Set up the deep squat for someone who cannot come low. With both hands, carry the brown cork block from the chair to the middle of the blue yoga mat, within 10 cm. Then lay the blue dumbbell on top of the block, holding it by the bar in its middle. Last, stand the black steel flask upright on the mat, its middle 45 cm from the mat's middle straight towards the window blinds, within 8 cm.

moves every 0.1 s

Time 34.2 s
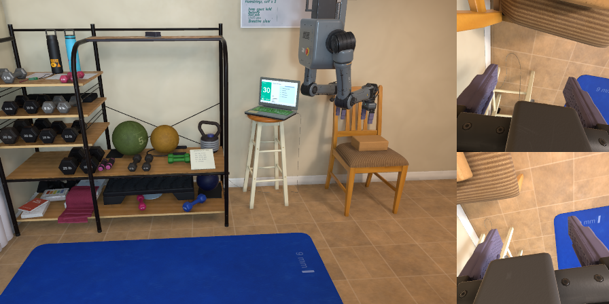C521 R729668819500600500508500400094e667616753 L712685903500600500508500400094e637621856

R500500500500500500460 L500500500500500500460
R503496501500500499460 L505495499500501499460
R508490502501500497460 L513487498499501497460
R514482504502500495500 L524478497498502496500
R519476505503500493460 L532471497498502495500
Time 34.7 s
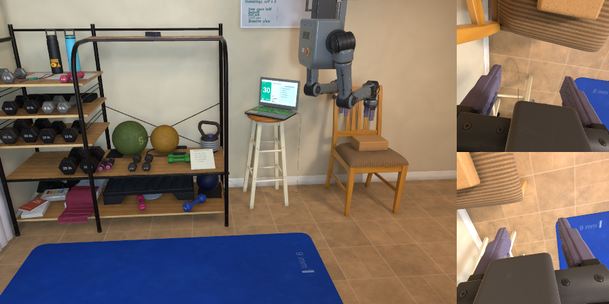C521 R734662820506600502508502400061e669616753 L719678902505600498505498400077e642620853

R522472506504500491460 L537466497497503493460
R522471506504500491460 L538464496497503493460
R522470505503500491461 L538464495497503493460
R522470506503500491500 L538464496497503493460
R523470507504500491500 L538463495497503493500
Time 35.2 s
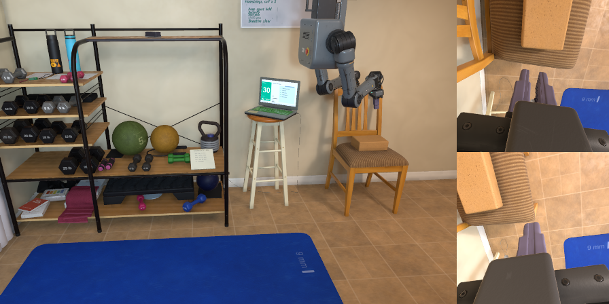C521 R746646824523597509509507401000e676614751 L741658900519598492499492400005e662617848

R522471506504500491500 L537463495498503493500
R522470506504501491500 L537464494498503493500e526490499
R522470506503501491500 L537463493497504492500e525489500
R523470506503500491500 L537462493497504492500e526488501
R523470506504500491500 L537462493497503493500e527487502
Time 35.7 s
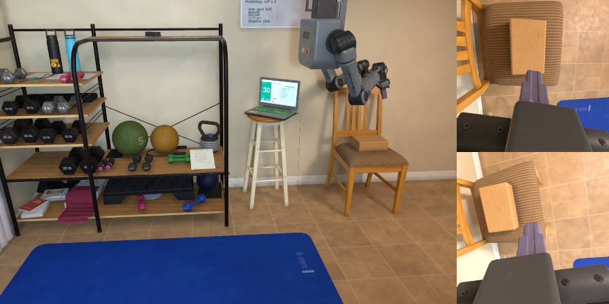C521 R759629827540590516510513401000e685611751 L762637897532594485491487401000e678611848

R522469506504500491500 L536462493497503493500
R522469506503500491500 L535462492497503492500
R523469506503500491500 L535462491497503492500
R522469506504500491500 L535462491497503493500
R522469506504500491500 L536461491498503493500
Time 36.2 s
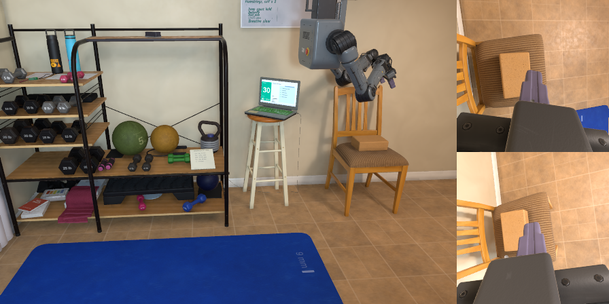C521 R771611831555581522512518402000e694606751 L782615892543587477483483403000e694601848

R522469506504500491500 L535461491498503492500
R521470506504500491500 L533463492497503493500
R520472505503500492500 L531466492497503493500
R516477504502500494500 L525472493498502494500
R511484503502500496500 L517480495499501496500
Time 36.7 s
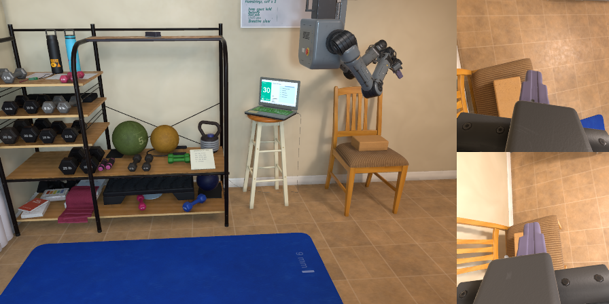C521 R782596833565571526515521403000e702600751 L798597888552580471476482405000e705589849

R505492502501500497500 L509489498499501498500
hold
hold
hold
hold
B498498505
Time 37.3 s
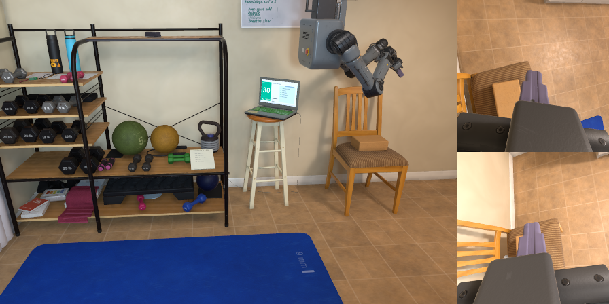C521 R782595834567570526515522404000e704599750 L799595888553579470475481405000e707587850

B494493518
B489485534
B484479548
B481474558
B479472564
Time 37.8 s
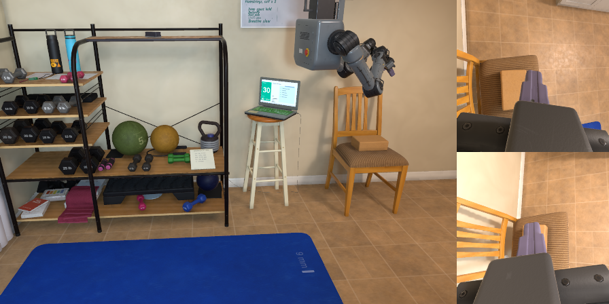C521 R769595845562570535529522407000e704598751 L779595901557579478489481402000e693587850

B479472565
B481474560
R501499500 B484477551
B488483538
B493491522
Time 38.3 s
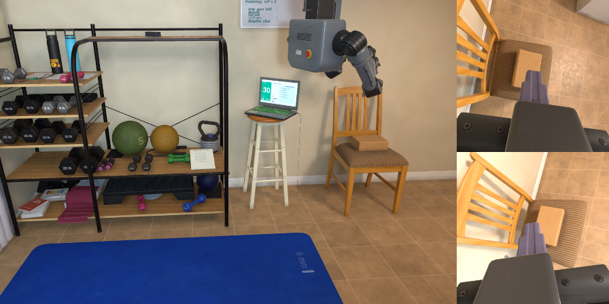C521 R748595857554570548548521415000e703598752 L745595914560579491509481402000e672587847

hold
L501499501
hold
hold
hold
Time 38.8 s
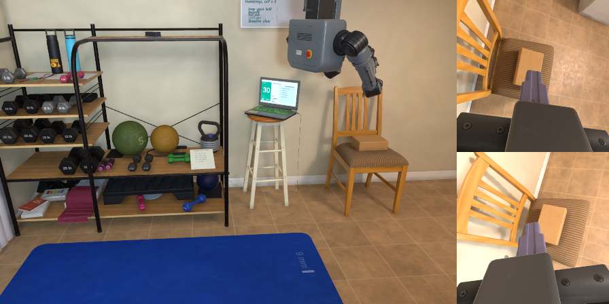C521 R747595859553570548549522416000e703598753 L743595915560579491511481402000e670587846

hold
R500500500
hold
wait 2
R500502500 L500502500
R500506500e500506500 L500506500e500506500
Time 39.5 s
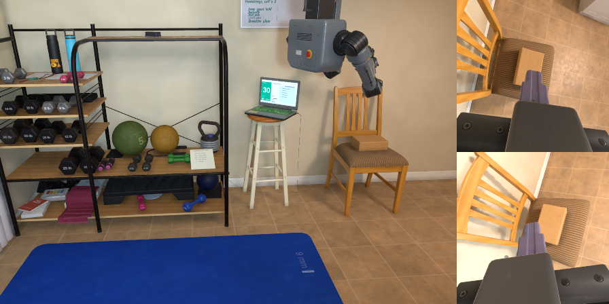C521 R746596859553570549549522416000e703599753 L743596915560579492511482402000e670587846

R500511500e500512501 L500511500e500512500
R500515500e500517501 L500515500e500516500
R500519500e500519500 L500519500e500519500
R500523500e500521498 L500524500e499521499
R500524500e500521498 L500525499e499521499
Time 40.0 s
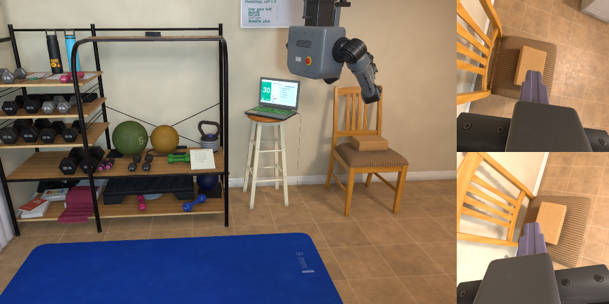C521 R746606859553570549549522416000e703608752 L743607915560579491511481402000e670596846

R500523500e500520499 L500523500e500521499
R500521500e500520499 L500520500e500520500
R500520500e500520499 L500519500e500520500
R500518500e500520500 L500518500e500520500
R500519500e500520500 L500519500e500520500
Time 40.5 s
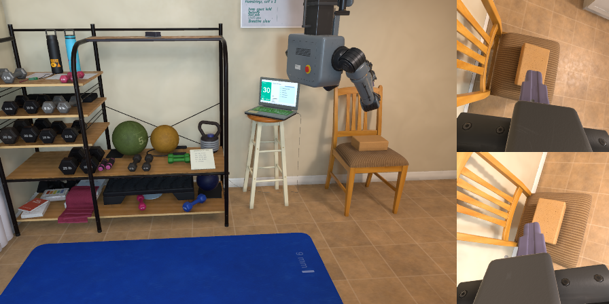C521 R746618859553570549549522416000e703619752 L743618915560579491511481402000e670608846

R500520500e500520500 L500520501e500520500
R500520500e500520500 L500520500e500520500
R500520500e500520500 L500520500e500520500
R500519500e500520500 L500519500e500519500
R500520500e500520500 L500520500e500519500
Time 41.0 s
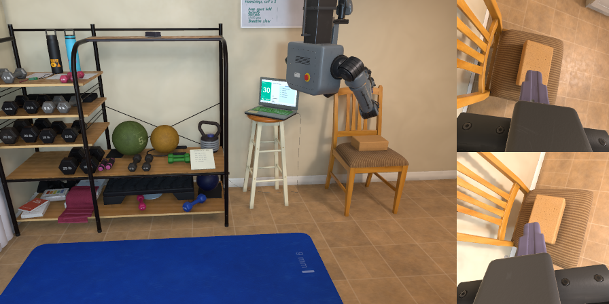C521 R746629859553570549549522416000e703630752 L743629915560579492511482402000e670619846

R500519500e500519500 L500519500e500519500
R500519500e500519500 L500519500e500519500
R500519500e500519500 L500519500e500519500
R500519500e500519500 L500519500e500519500
R500518500e500519500 L500518500e500519500
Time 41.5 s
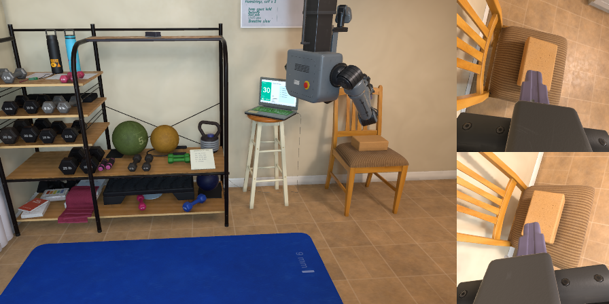C521 R746640859553570549549522416000e703641752 L743640915560579491511481402000e670630846

R500518500e500519500 L500518500e500519500
R500518500e500519500 L500518500e500519500
R500519500e500519500 L500519500e500519500
R500518500e500519500 L500519500e500519500
R500516500e500518501 L500516500e501518501
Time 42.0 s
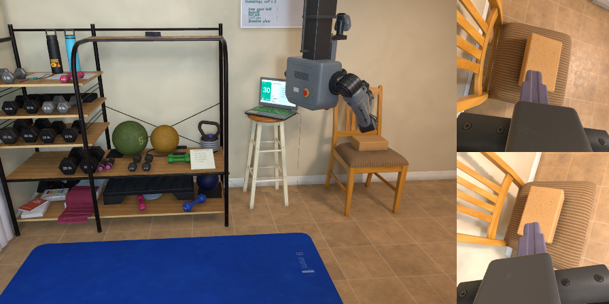C521 R746650859553570549549522416000e703652752 L743651915560579491511481402000e670640846

R500511500e500517503 L500511500e502515501
R500506500e500510502 L500506500e501509501
hold
hold
R500502500
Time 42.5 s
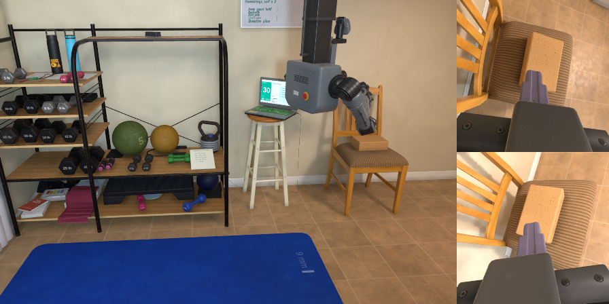C521 R746652859553570549549522416000e703656753 L743653915560579492511482402000e670644846

hold
hold
R500501500 L500501500
R500504500e500504500 L500504500e500504500
R500509500e500509500 L500509500e500509500
R500514500e500514500 L500514500e500514500
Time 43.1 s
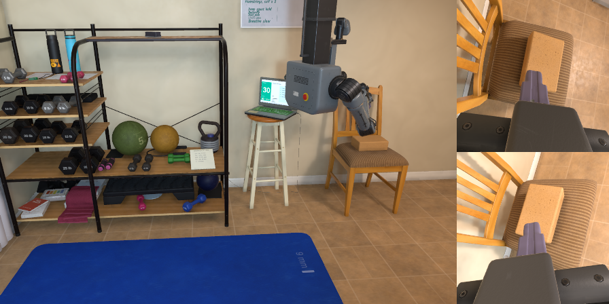C521 R746655859553570549549522416000e703658753 L743655915560579491511481402000e670646846

R500517500e500518500 L500518500e500517500
R500521500e500520499 L500522500e500520500
R500526500e500521498 L500525500e499522499
R500525500e500521498 L500524500e499522499
R500521500e500520499 L500521500e500520500
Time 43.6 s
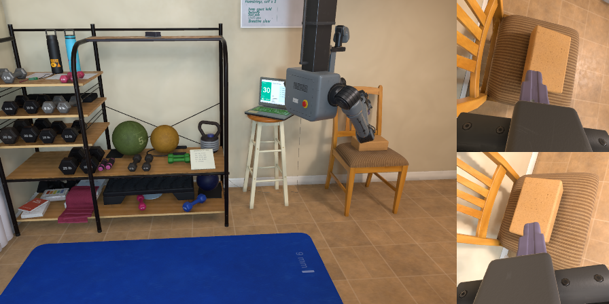C521 R746667859553570548549522416000e703669752 L743667915560579491511481402000e670658846

R500519500e500520500 L500519500e500520500
R501520500e500520500 L500520500e500520500
R500519500e500520500 L500519500e500520500
R500519500e500520500 L500519500e500520500
R500519500e500520500 L500519501e500520500
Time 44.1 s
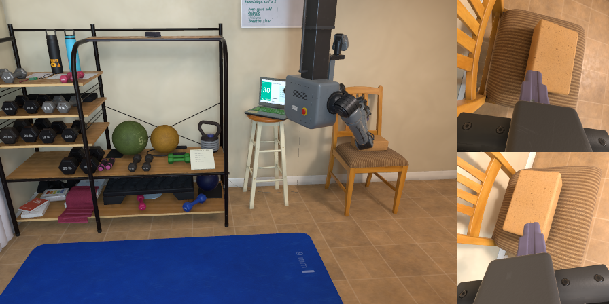C521 R746678859553570549549522416000e703680752 L743678915560579491511481402000e670669846

R500520500e500520500 L500520500e500520500
R500519500e500520500 L500519500e500519500
R500520500e500520500 L500520500e500520500
R500521500e500520500 L500521500e500520500
R500520500e500520500 L500520500e500520500
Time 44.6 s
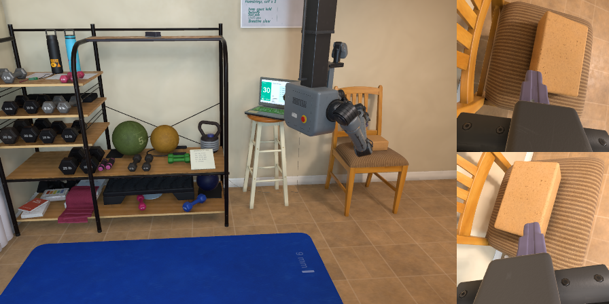C521 R746690859553570549549522416000e703692752 L743690915560579491511482402000e670680846

R500519500e500520500 L500519500e500519500
R500518500e500519500 L500519500e500519500
R500518500e500519500 L500518500e500519500
R500519500e500519500 L500519500e500519500
R500519500e500519500 L500519500e500519500
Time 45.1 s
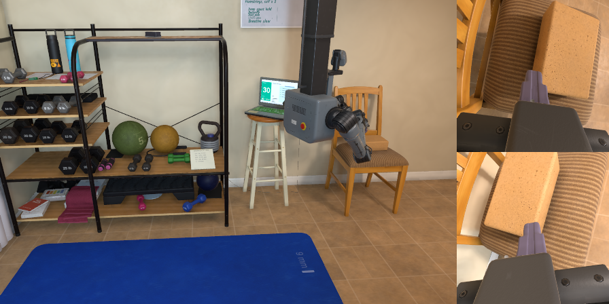C521 R746700859553570549549522416000e703703752 L743700915560579492511482402000e670691846

R500519500e500519500 L500519500e500519500
R500519500e500519500 L500519500e500519500
R500518500e500519500 L500517500e500519500
R500514500e500518502 L500514500e501517501
R500508500e500513502 L500509500e502512501
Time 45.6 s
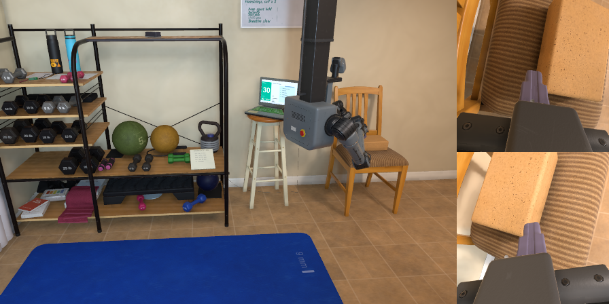C521 R746710858553570549549522416000e703713752 L743710915560579491511481402000e670701846

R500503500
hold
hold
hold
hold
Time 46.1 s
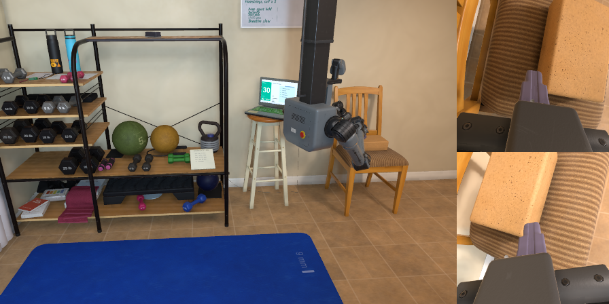C521 R746711859553570549549522416000e703714753 L743711915560579492511481402000e670702846

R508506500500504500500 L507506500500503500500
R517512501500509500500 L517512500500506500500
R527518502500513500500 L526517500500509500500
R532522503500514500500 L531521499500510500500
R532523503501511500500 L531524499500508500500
